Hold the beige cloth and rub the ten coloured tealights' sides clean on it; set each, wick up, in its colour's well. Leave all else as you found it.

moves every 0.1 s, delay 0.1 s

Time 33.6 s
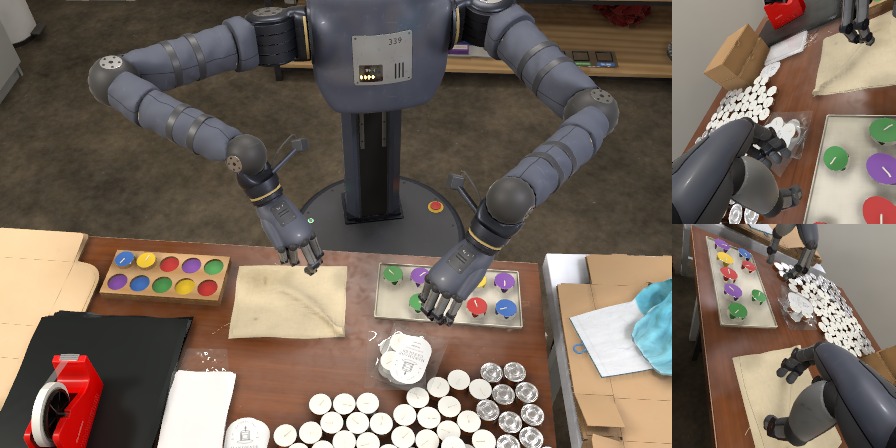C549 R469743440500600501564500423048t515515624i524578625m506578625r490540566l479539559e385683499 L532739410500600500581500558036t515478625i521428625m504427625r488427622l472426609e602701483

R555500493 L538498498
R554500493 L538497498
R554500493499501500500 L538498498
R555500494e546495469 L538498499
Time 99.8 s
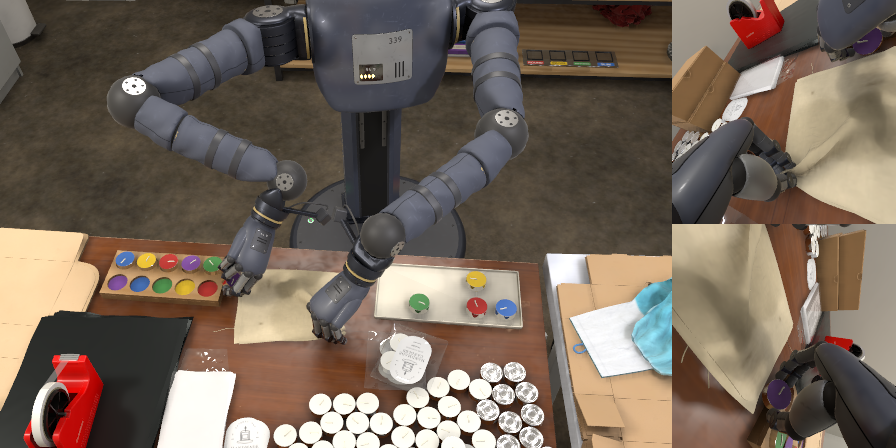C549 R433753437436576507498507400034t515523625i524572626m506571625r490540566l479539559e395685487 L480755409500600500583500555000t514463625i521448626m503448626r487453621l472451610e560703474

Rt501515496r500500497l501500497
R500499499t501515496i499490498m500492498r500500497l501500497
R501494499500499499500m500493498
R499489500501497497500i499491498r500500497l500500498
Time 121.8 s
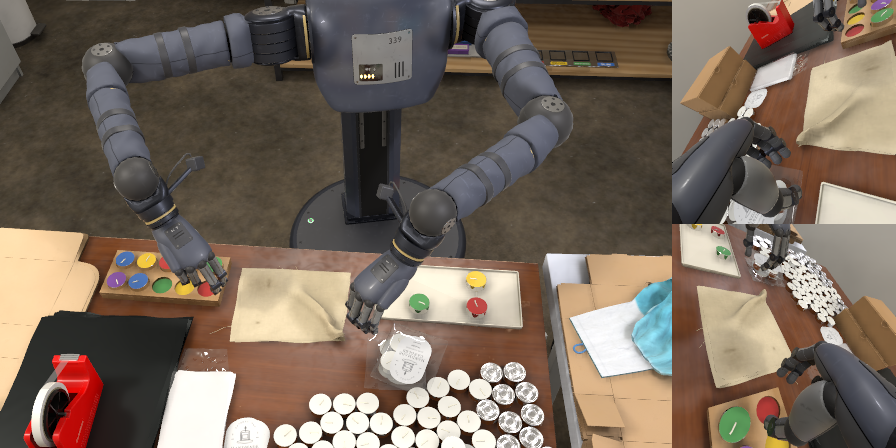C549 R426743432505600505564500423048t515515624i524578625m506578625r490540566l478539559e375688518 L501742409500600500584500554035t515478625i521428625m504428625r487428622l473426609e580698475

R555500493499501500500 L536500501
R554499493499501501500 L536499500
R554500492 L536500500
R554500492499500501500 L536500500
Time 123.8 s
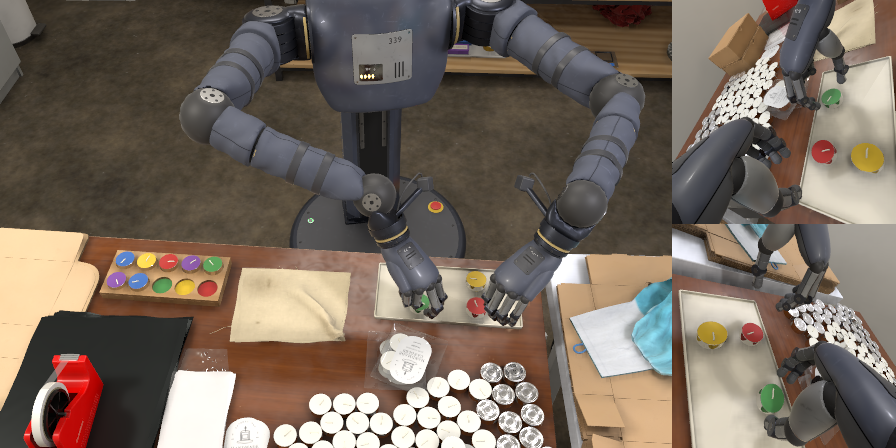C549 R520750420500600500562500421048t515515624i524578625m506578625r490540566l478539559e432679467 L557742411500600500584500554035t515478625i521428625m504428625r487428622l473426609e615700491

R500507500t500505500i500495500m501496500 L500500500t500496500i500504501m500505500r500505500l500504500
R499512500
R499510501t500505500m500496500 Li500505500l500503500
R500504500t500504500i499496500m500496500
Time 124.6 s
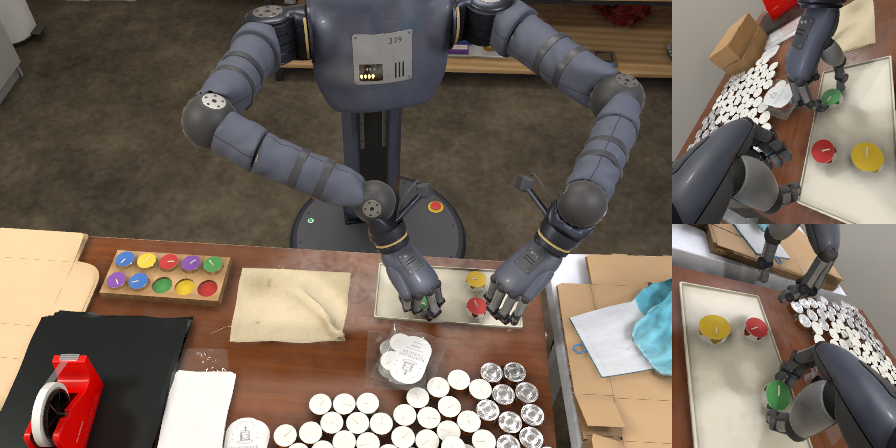C549 R520754420500600500562500421034t515522625i524571625m506571625r490540566l478539559e433681466 L557742410500600500584500554026t515474625i521433625m504432625r487433622l473430609e615700491

Rt502516496i499493499m500494498r500500497
R500499500l501500497
R500493501498500502500t501515496i499490498m499492498r500500497
R498487501496499504500t501509498i499492498m500495498r500500497l501500498e502485502 L498499500
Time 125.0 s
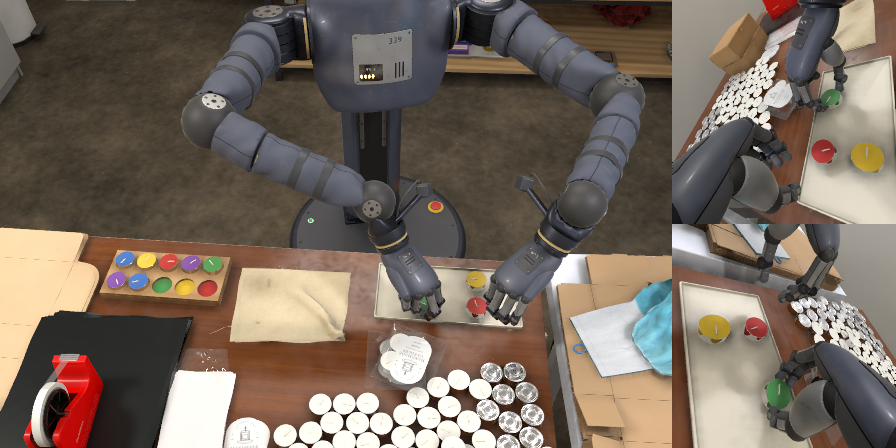C549 R520754420500600500562500421030t515525624i524571625m507570625r490540563l479539557e433681466 L557742410500600500584500554026t515474625i521433625m504432625r487433622l473430609e615700491

R493481502493497507500m500495499r500500497l500500498 L485499500
R485479502489496511500i499493499m500496499r500500497l500500498 L470500501
R476485503488496513500i499494499l500500498 L455500501500499500500
R470492503487496513500t501512498r500501497l500501498 L446499500
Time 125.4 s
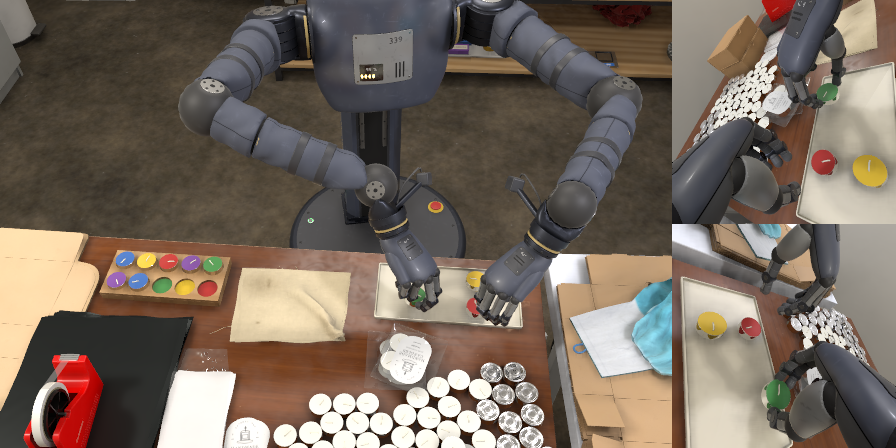C549 R517747420490599489564498424030t515524624i524570625m506569625r490540560l479539554e432674468 L551742410500600500584500554026t515474625i521433625m504433625r487433622l473430609e612700489

R465497503487496513500t501513497i499492498m500495498l500501498 L443500500e469495482
R461500504487496514500t501511498i499493499m500496499 L444500500e466493482
R459502504487496514500r499501499l500501499 L444499500
R459502504487496514500t501512498l500501499e478495511 L444500501
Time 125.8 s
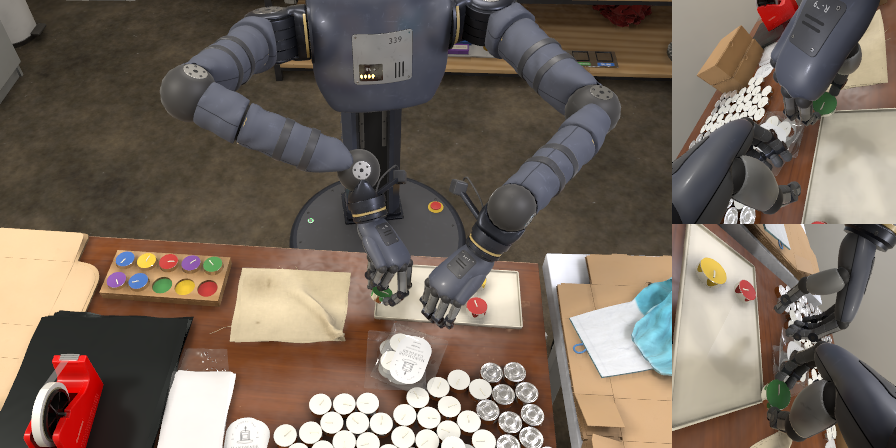C549 R501744420473591469569496428030t515524624i524571625m506569625r490541557l479540552e425669471 L527742410500600500584500555026t515474625i521433625m504433625r487433622l473430609e599698481

R459502503488496514500i499492498r500501499e477500511 L444500500500499500500
R460502503488496514500t501510498i499493498r500501499l500501499e472511511 L444500500
R462505504487496513500i499494499e473518510 L444503500
R465506503487496513500t500505499i499497500m500499500e474523510 L445508500
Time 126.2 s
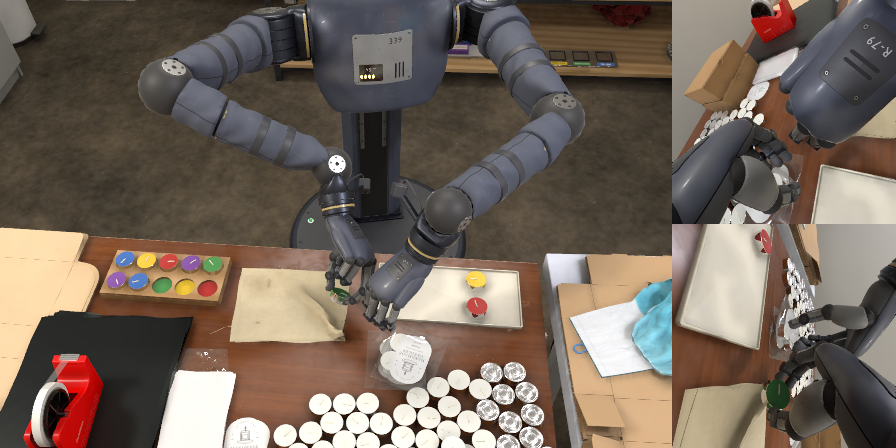C549 R483744421458576450575497433030t515524624i524570625m506569625r490542556l478542551e414671476 L502742409500600501583500556026t515474625i521433625m504433625r487433622l473430609e581697475

R470505502488496513500i499496499r500500501l501500501e477525510 L455520500
R477505502489496512500t500504499l501499502e481523509 L467530500
R488505501492497509500t500504499i500496499r500500502e490517504 L483529500
R496506501495499505500e496513500 L495521500
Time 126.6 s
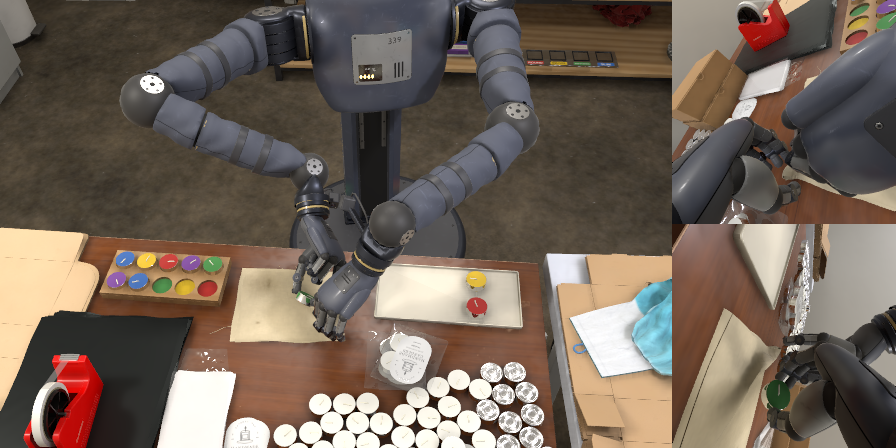C549 R469746421450557435579499439031t515524624i523571625m506569625r490542557l479542552e404680480 L483750409500600501583499556026t515474625i521433625m504432625r487433622l473430609e563700474

R500508501t501507499i500496499m500498499e499515499 L501511500
R500511500t501508499i499495499r500500499e500514499
R499512500500500500500m500497499l500500499e500510499 L500501500
R500511500t501509498i499494499r500501498
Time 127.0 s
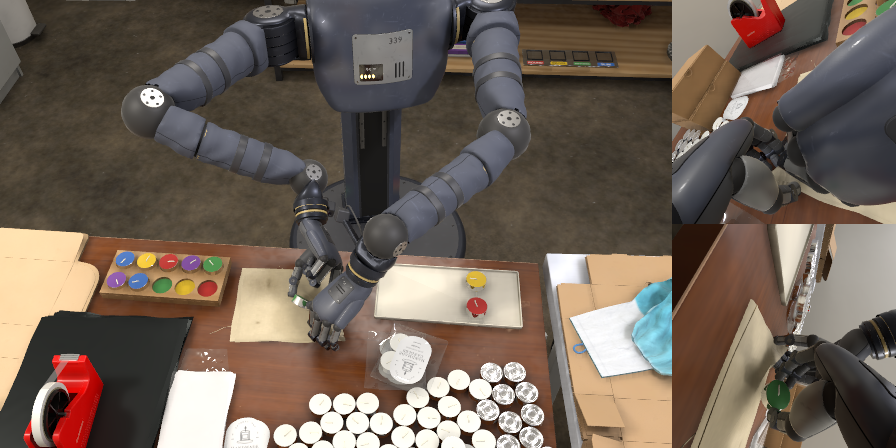C549 R468749421448551432579500439031t515524624i524571625m506569625r490542558l479541553e403686480 L481755409500600500583500556026t515474625i521433625m504433625r487433622l473430609e561703474

R501507500l500501499
Li501499500
R500501500i500496499
hold
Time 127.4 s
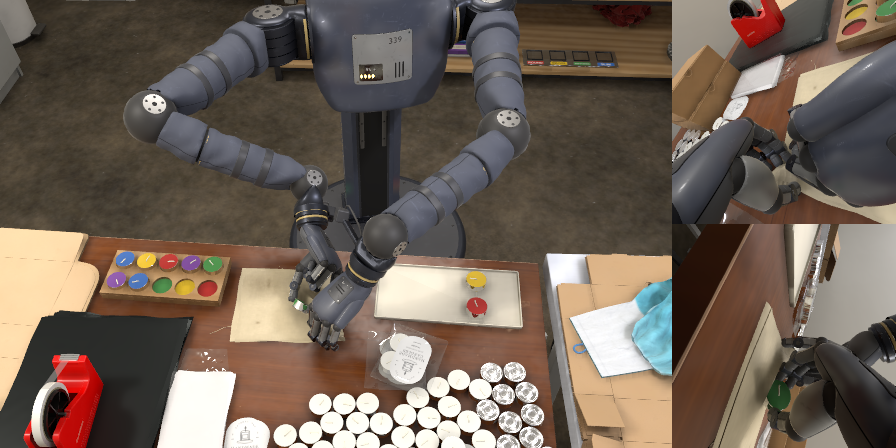C549 R468752421448551432580500439031t514524624i524570625m506569625r490543556l478542551e403688480 L481755409500600500583500556026t515474625i521433625m504433625r487433622l473430609e561703474

R497501502 Lt500494499i500503500m500504500r500504500l500504500
R482501514t502511498i499494499m500496499 Li500504500m500505500r500505500l500505500
R466501527t502512498i499493499m500495499e462510534 Lt500494500m500505500r500505500l500505500
R457501533t502514497i499492499m500494498e454513547 Li500504500m500505500r500505500l500505500
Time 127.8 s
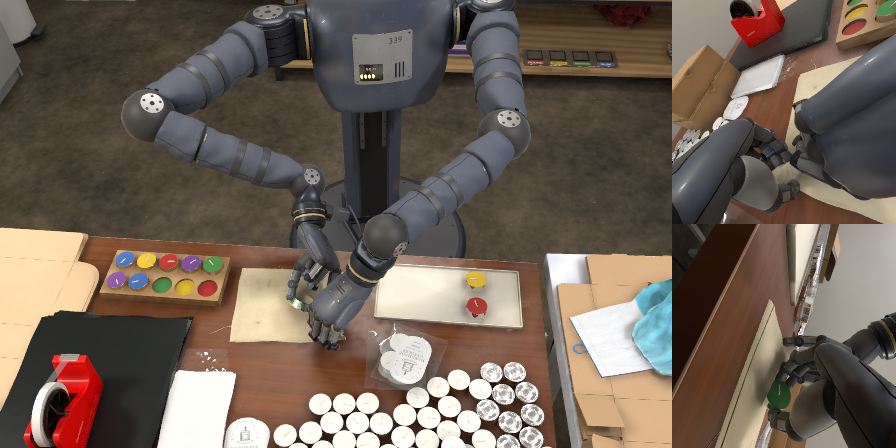C549 R465752424448551432580500440031t514524624i524571625m506569625r490543556l478542551e400689482 L481755409500600500583500556020t515470624i521435625m504436625r487436622l472433609e561703474

R456501534e456514556 Lt500497500i500504500m500505500r500505500l500505500
R457501533t502512497i499493498m500495498 L501501500t500495500i500504500m500505500r500505500l500505500
R463500529t502510498i499494499 Lt500495500i500504500m500505500r500505500l500505500
R493497505t502509498m500496499e493506515 Lt500495500i500504500m500505500r500505500l500505500
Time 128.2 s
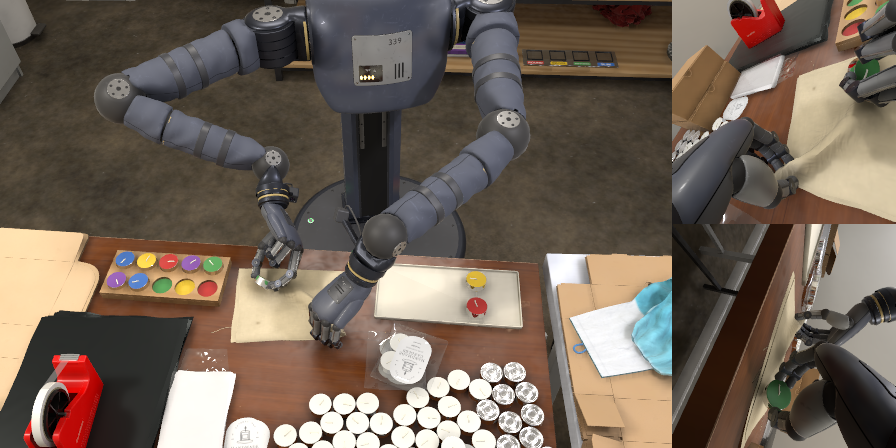C549 R447752437448551432580500440030t514525624i524571626m506569625r490543556l478542551e381694504 L481755409500600500583500556010t515466624i521440625m504441625r487442622l472439609e561704474

R526496479e519504465 Lt500495500i500504500m500505500r500505500l500505500
R544499465t501508498i499495499m500497499 Lt500494500i500505500m500505500r500506500l500505500
R547501464t500506499i499496499 Lt500494500i500505500m500506500r500506500l500505500
R545503466r500500501l500499501 Lt500492499i499505500m500506500r501505500l500505500
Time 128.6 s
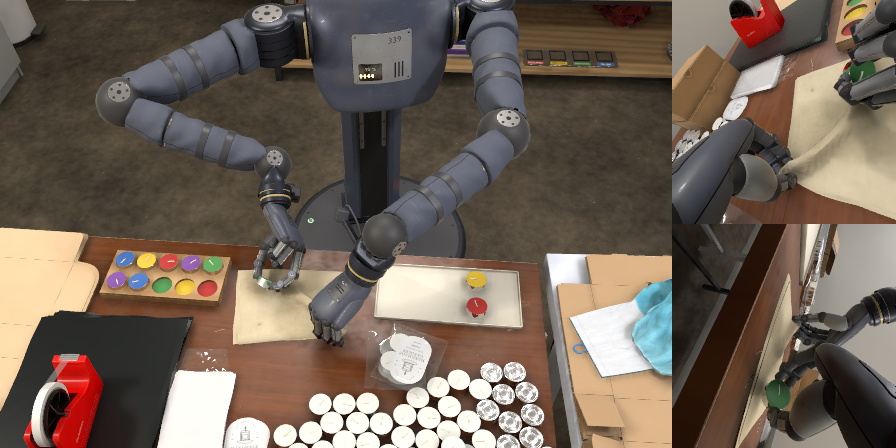C549 R453751432448552432580500440031t515524624i524571626m506569625r490543556l478542551e386696497 L481755409500600500583500556002t515462625i522444626m504447626r487448622l472445609e561703474

R538503471t500509498i500495499e538502462 Lt500496498i499507499m500506499l500504500
R507502494t501511498i499494499m500496499r499500500l501500500e507499493 Lt500496498i500508498m500502498
R474501521l500500499e475499525 Lt500493498i500506498m500503498
R455501535t502511498m500495499r500500499e458499545 Lt501485496i499505498m500504498
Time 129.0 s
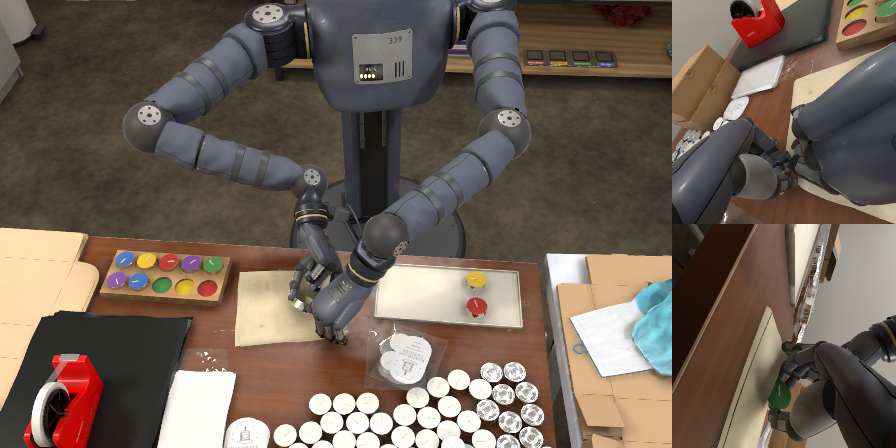C549 R466753423448551432579500439031t513524624i524571625m506569625r490543557l478541552e398697484 L481755409499600500583500556001t515464626i521447626m504450626r488453622l472450609e561703474

R452501537t502511498l500500499e459499553 Lt502479494i499508497m501506498
R453501535e461498560 Lt502475491i499510496m501507497
R460501531t502510498
R491498507t502509498i500494499m500496499
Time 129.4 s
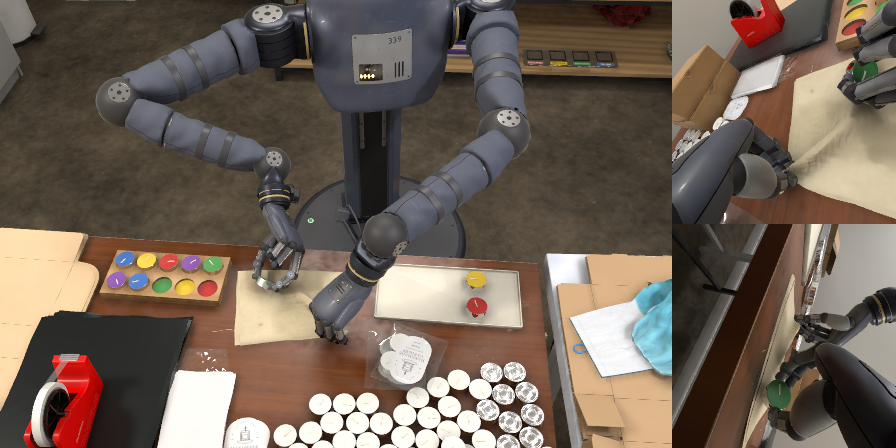C549 R447752437448551432580500440030t514525624i523571626m506569625r490543556l478541551e381696505 L481755409500600500583500556000t515463626i522447626m504449626r488453622l472451609e561703474

R525496481
R544497465t501508498i500495499 Lm501508496
R547500464t500505499i499496499m500498499l501500501e540498443
R545503466r500500501
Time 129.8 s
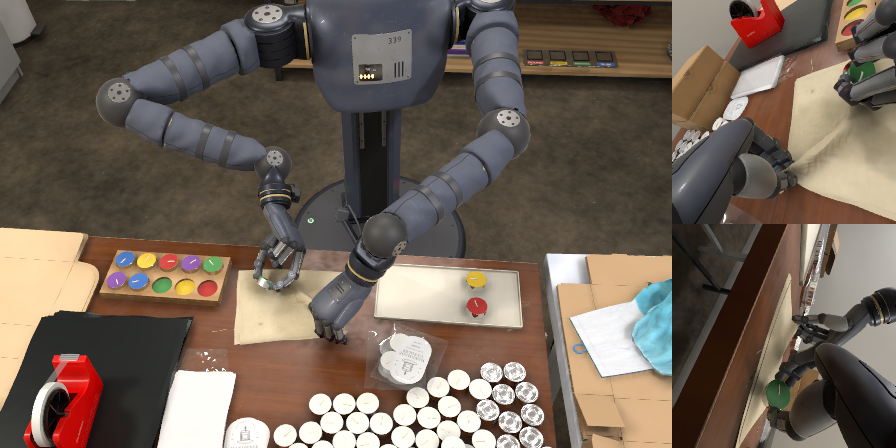C549 R453751432448552432580500440031t515524624i524571626m506569625r490543556l478541551e386696498 L481755409500600500583500556000t515462626i522447626m504449626r488453622l472451609e561703474

R538504471t500508499m500497499l501500502
R507503495t501511498i499494499m500496499l500500501
R473502521r500500499l500500499
R455501535t503511498m500495499e459497544
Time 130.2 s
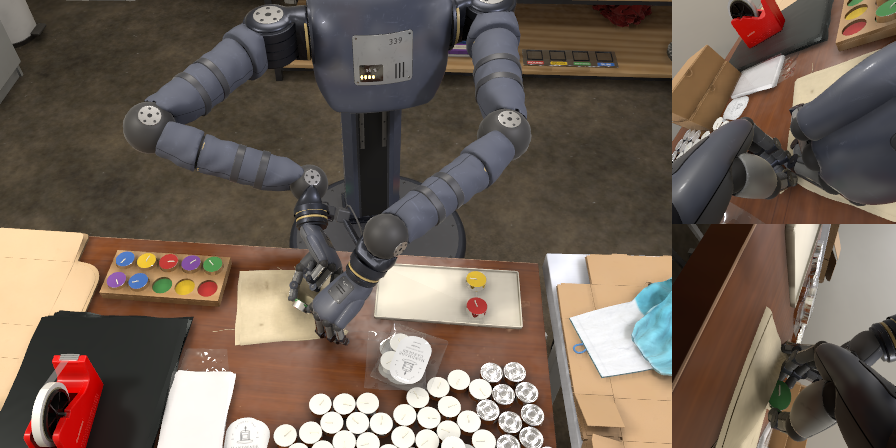C549 R467753423448551432579500439031t513524624i524571625m506569625r490543557l479541552e398697484 L481755409499600500583500556000t515462626i522447626m504449626r488453622l472451609e561703474

R452501537e458496553
R453501536503500498500t502510498e459496563
R455499533506500496500t501509498m500496499
R467487521509502493500i500494499
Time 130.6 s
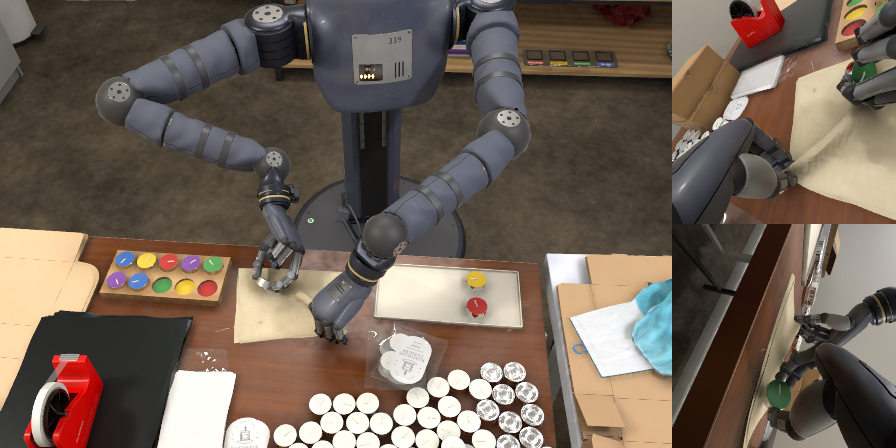C549 R447752437449553432580500440031t514525624i523571626m506569625r490543556l478541551e381696505 L481755409500600500583500556000t515462626i522447626m504449626r488453622l472451609e561703474

R480475506512503489500t501508498
R482473497514503487500i500495499
R474480495514504486500t501507499m500497499r500500501l500500501
R468490494513504486500t501508499i499495499
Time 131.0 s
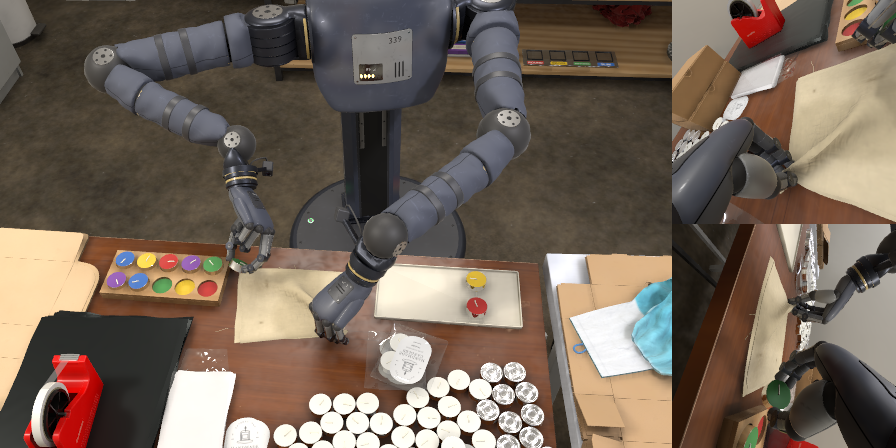C549 R436745441455570444578499437031t514524624i524571626m506569625r490543556l478541551e373693525 L481755409500600500583500556000t515462626i522447626m504449626r488453622l472451609e561703474

R466496493513504486500t501509498m500496499
R466498493514504486500r499500499
R466499494514503486500t501508498m500497499
R466499494513503486500
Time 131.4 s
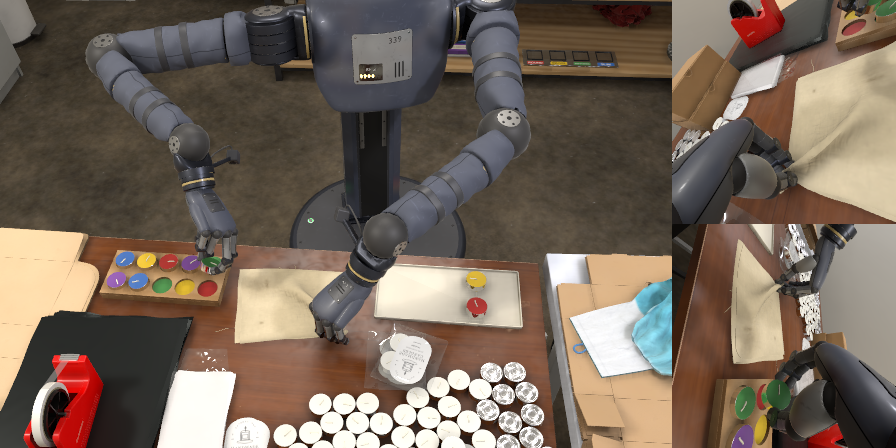C549 R422743439469587462573497432031t514524624i524571625m506569625r490543557l478541552e371693535 L481755409500600500583500556000t515462626i522447626m504449626r488453622l472451609e561703474

R466500493513504487500
R466501493514504487500t502510498i499494499m500496499l501500499
R467502493514503487500t502511498
R471505493514503486500
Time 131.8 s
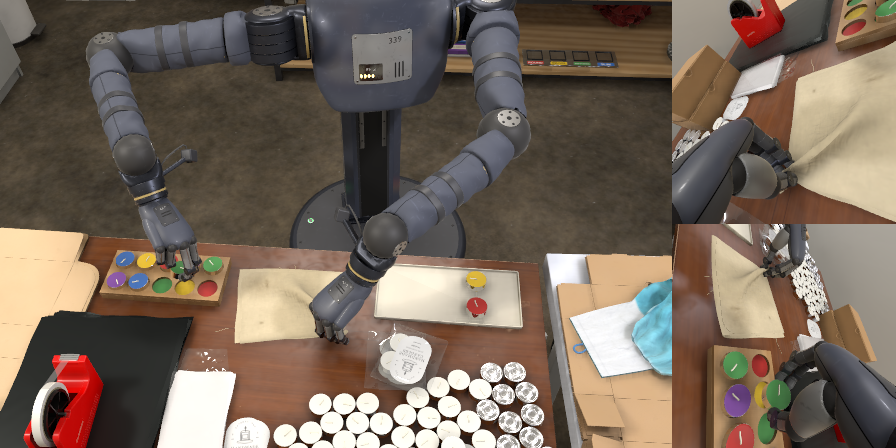C549 R408743437486597482569497427031t515524624i524571625m506569625r489543556l478541552e371693536 L481755409500600500583500556000t515462626i522447626m504449626r488453622l472451609e561703474

R476508494513503487500t501511498
R486509497508502493500l500501500
R496508499502501498500t500508499i499495499m500497499
Rt500507499
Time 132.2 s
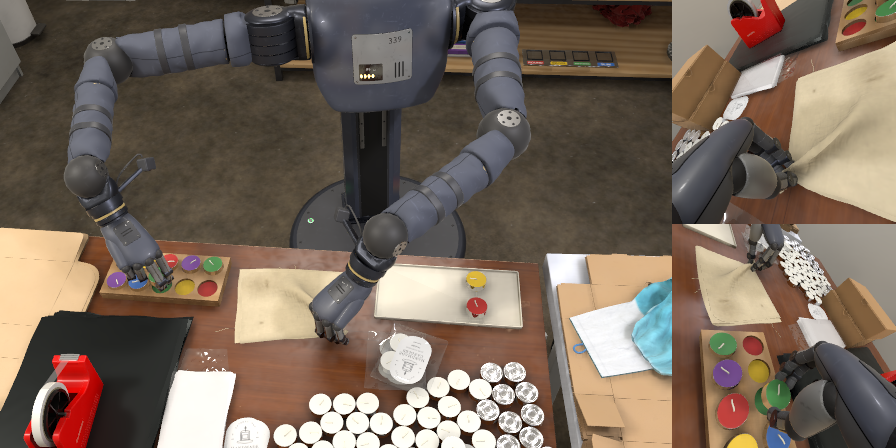C549 R398746435502600500566499425031t515524624i524571626m506569625r489542556l478542551e372692529 L481755409500600500583500556000t515462626i522447626m504449626r488453622l472451609e561703474

Rt500506499i500496499m500498499r500500501l501499501
R500500500t501505499r500500502l501499502
Rr500499503
Ri499497500l501499502
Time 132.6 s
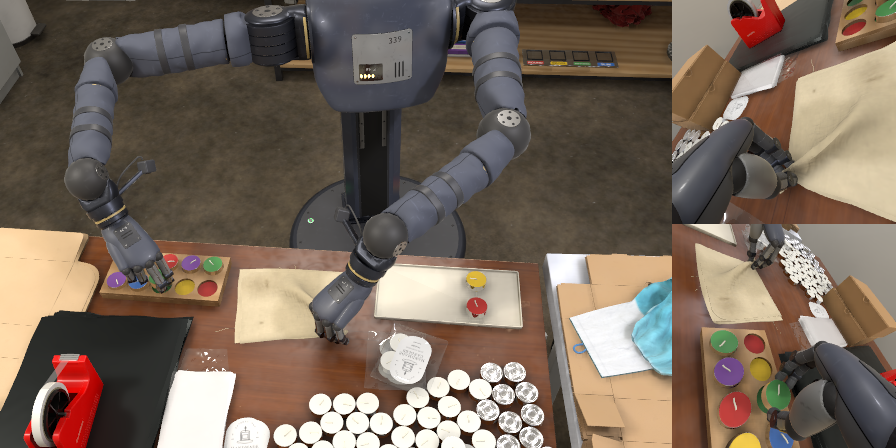C549 R398747435502600500565498424031t515524624i524571625m506569625r490542557l478541552e372692530 L481755409500600500583500556000t515462626i522447626m504449626r488453622l472451609e561703474

Rt501507499m500498500
R500501500i499496500
R500504499502500499500t500507499 Lt501485494i499505497m500502497r499495500l499495501
R500507498504500499500t500506499 L500501500t501500498i499493500m500491499r499490500l499489501
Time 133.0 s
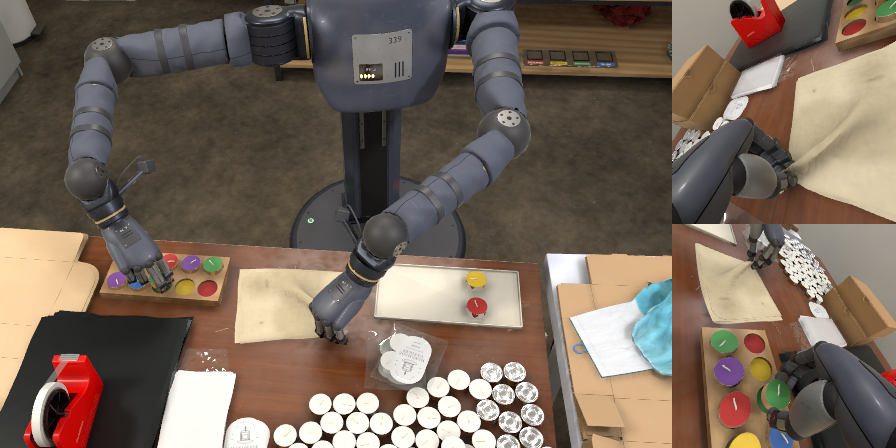C549 R398747435502600500565498424031t515524624i524571626m506569625r490542559l479540554e372692530 L481755409500600500583500556000t515462626i522447626m504449626r488453622l472451609e561703474

R500507498t500505499i500496499 Lt500510499i499487500m500485500r499478502l500482500
R500506499m500498499 Lt500513499i500486499m500486499r500484501
R500505500t500504499i500497499r500500501l500500501 Lt500512500i500487500m500491500r501490499l501493499
R500504501t500503499m500499499r500500502 Lt500505500i500490500m500495500l501496499
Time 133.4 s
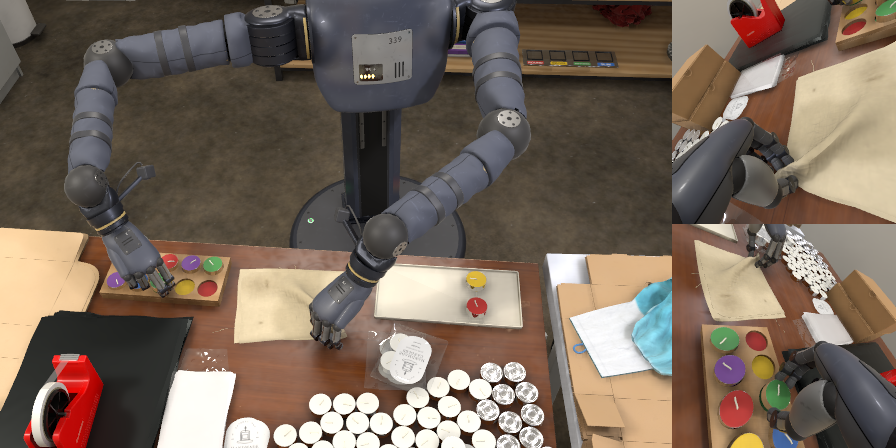C549 R398750434503600503565500424031t514524625i524571626m506569625r490542559l479540554e372692527 L481755409500600500583500556017t515469624i521438625m504436625r487434623l472435610e561703474

Rt501504499m500499500l500500502 Lm500499500r500499499
Rt501506499l501500501
Rt501509498i499496499m500497499r500500499l501500499 Li500498500l500499500
Rt501510498i499495499r500500497l500501498 Li500500501
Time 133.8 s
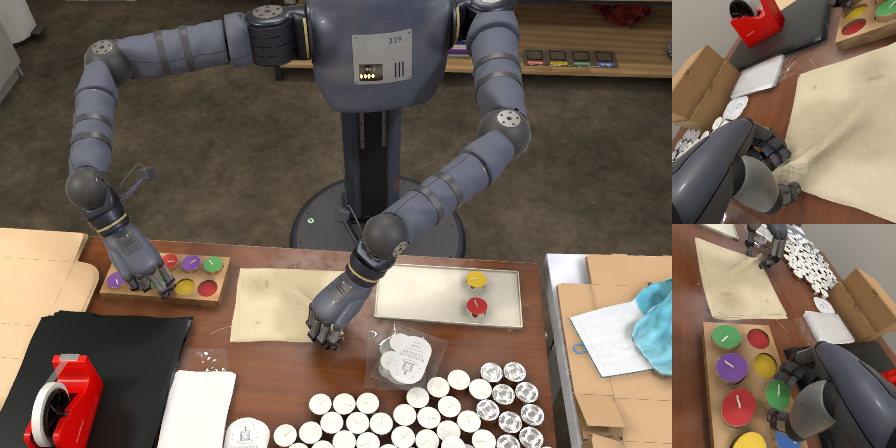C549 R398751435503600503565500424032t515523624i524571626m506569625r490542561l478540556e372692527 L481755409500600500583500556029t515474624i521429625m504432625r487432621l472431609e561703474

Rt501507499i499496499r500500498 Lt500504500i500495500m500495500r500495500l500494500
Rt500502500i500499500m500499500r500500501l500500501
Rt500499500i500501500m500501500 L500499500t500504500l500496500
Rt500497500i500502500m500503500 L500496500m500499500
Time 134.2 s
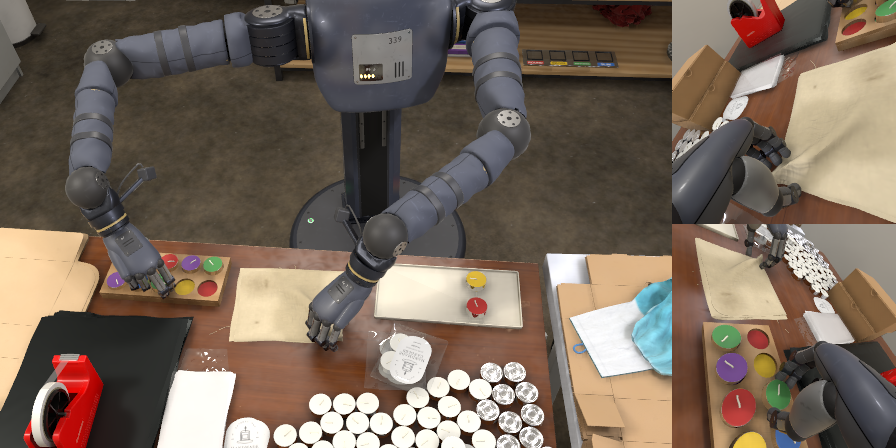C549 R398751435503600503565500424032t515523624i524571625m506569625r490542559l478541554e372692527 L481755409500600500583500556035t515477625i521426625m504429625r487428622l472426609e561703474

R500498500t500496500i500504500m500504500 L500491500
R502490500t500496500i500504500m500505500 L502487500i500503500
R508481500t500494500i500506500m500507500r500500502l500500502 L504483500
R524480499i500504500m500505500l501499503 L513479500
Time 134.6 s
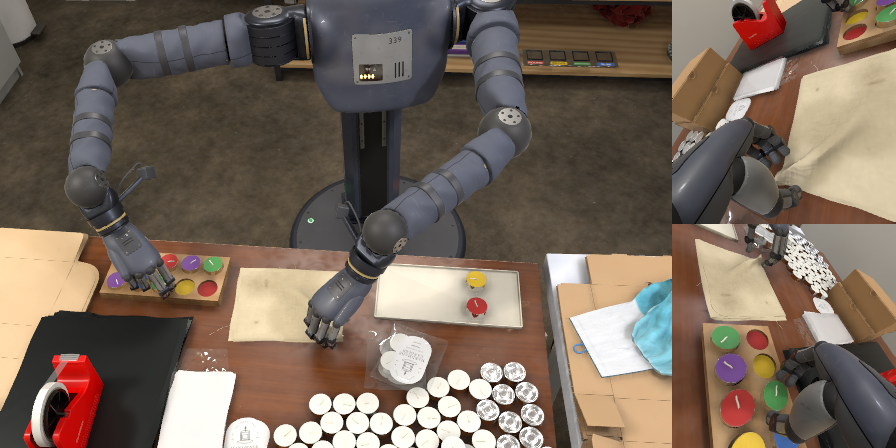C549 R398749435503600503565500424039t514520624i524575626m506573625r490542561l478540555e372692528 L481752409500600500583500556038t515479624i521425625m504427625r487427621l472425609e561702474

R541485498i500502500r500500502 L523476499
R552492498t501499500r500500502l501499502 L533480498
R556497498500501500500e504493486 L539487499e535493501
R557500498499501500500l500500501e505490482 L541491499e536495503
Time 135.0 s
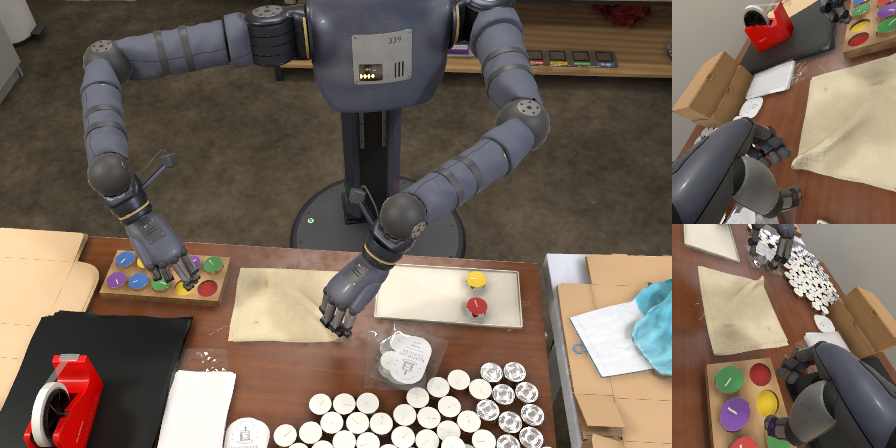C549 R413743434503600503565500424048t514515624i524578626m506578625r490542564l479539558e373691525 L490743409500600500583500556036t515479624i521427625m504427625r487427621l472425609e570698474

R556500498r500499501l500500501 L541494499e534498505
R556501499500501500500 L542497498e533500507
R556500498r500499501 L542498498
R556500498r500499501 L542498498
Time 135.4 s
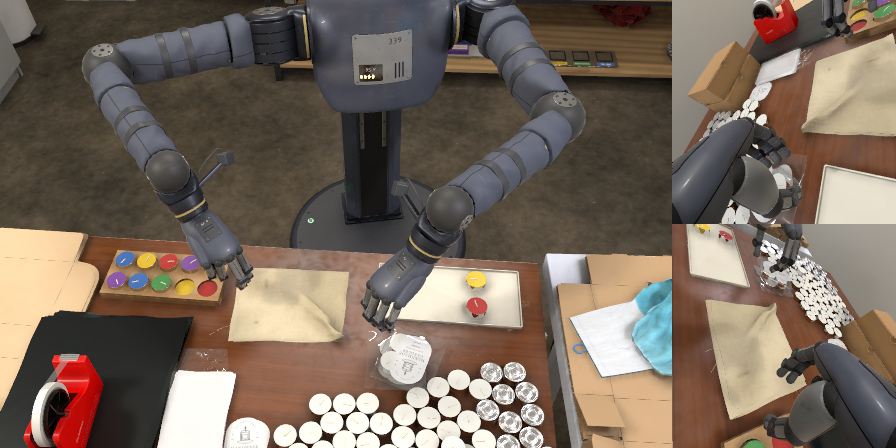C549 R438743434502600502564500423048t515515624i524578626m506578625r490541565l479539560e376687516 L508740409500600500583500556036t515479624i521427625m504427625r487427621l472425609e586697476

R556500499e519486465 L542497499
R556500498499501500500e523485463 L542498499
R557500498499501501500 L542498499
R557501499 L542498498
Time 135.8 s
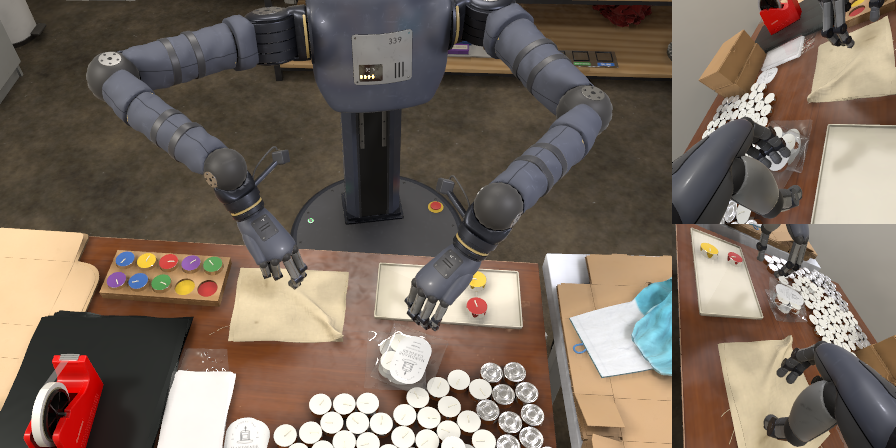C549 R462743433502600502564500423048t515515624i524578626m506578625r490540566l479539560e384682501 L526739408500600500583500556036t515479624i521427625m504427625r487427621l472425609e598697481

R556500498 L542497498
R555499498 L541497499
R556500498499501500500e540492466 L541498499e519498511
R556500498e544492468 L542497498
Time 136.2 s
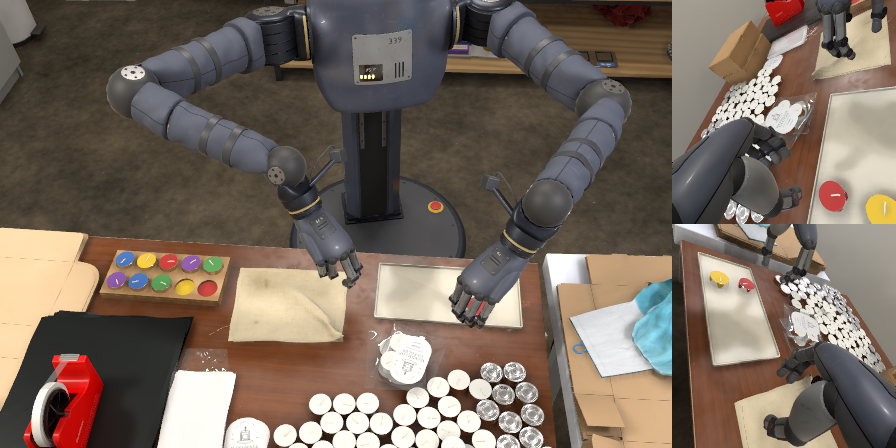C549 R487743433501600502564501423048t515515624i524578626m506578625r490540566l479539560e399679484 L545738408500600500583500556036t515479624i521427625m504427625r487427621l472425609e608698486

R556500498e546495471 L543497498
R556500498e548498474 L542498499
R556500498e549498478 L541497499
R556500498499501500500 L541497498
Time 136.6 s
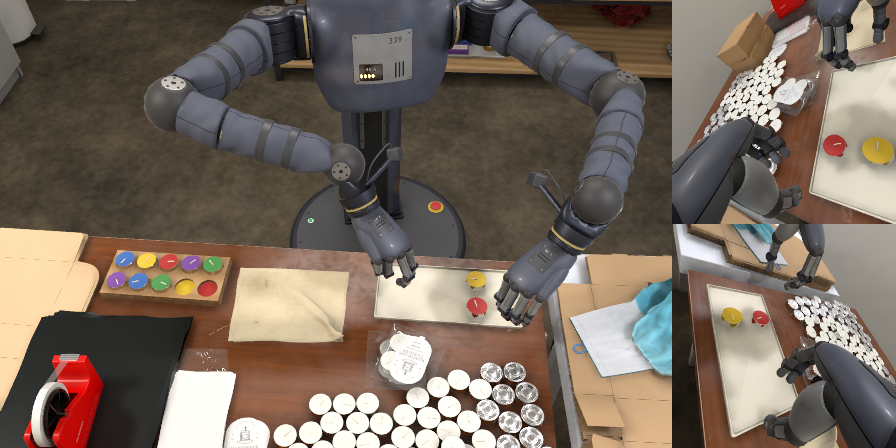C549 R511743432501600501563501422048t515515624i524578626m506578625r490540566l479539560e419676472 L563737408500600500583500556036t515479624i521427625m504427625r487427621l472425609e615698491

R555500498 L539497498
R555502499499501500500 L532498499
R552507499e551505492 L523498499
R539514499 L512499500
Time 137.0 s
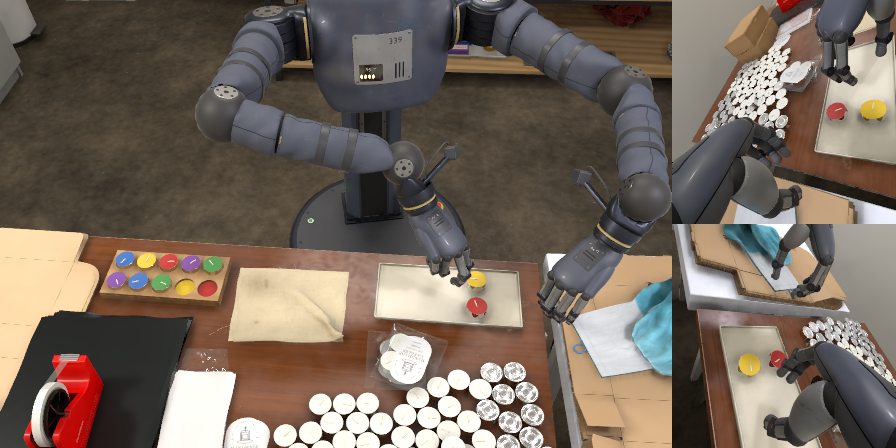C549 R536744432500600501562500421048t515515624i524578626m506578625r490540566l479539560e442678465 L580736407500600500583500556036t515479624i521427625m504427625r487427621l472425609e619698494

R523519499
R509514499 L499500500
hold
R500500500
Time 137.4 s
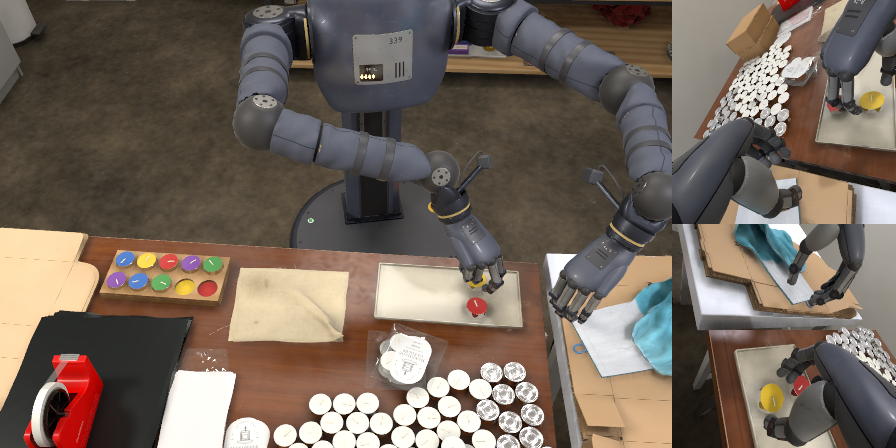C549 R548750432500600500562500421048t515515624i524578626m506578625r490540566l479539560e455682464 L583736407500600500583500556036t515479624i521427625m504427625r487427621l472425609e620698495

hold
hold
hold
R499507500t500504500i500495500m500496500 Lt500496500i500503500m500504500r500504500l500505500
